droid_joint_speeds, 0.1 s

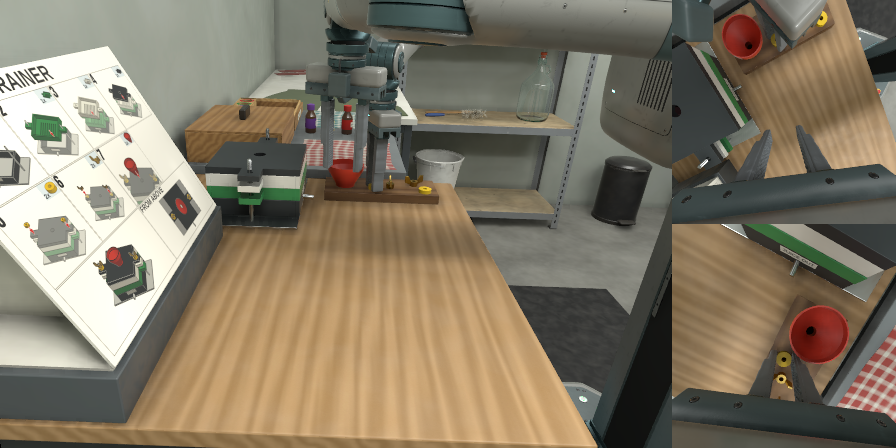R joints 80 54 -97 122 77 -79 52, 496 -238 35, 0 0 -100, 29 -96 0, 26. L joints 93 4 -96 89 93 -86 -25, 571 -58 137, 0 0 -100, -94 33 0, 45. Torso joints 685. Base. Camera 583 792 406, 0 -91 -42, -100 -1 3

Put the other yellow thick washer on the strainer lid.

[0.18, 0.04, 0.11, 0.09, 0.22, -0.17, 0.01, 0.88, 0.00, 0.00, 0.00, 0.00, 0.00, 0.00, 0.00, 0.65, 0.000, 0.000, 0.000, 0.00]
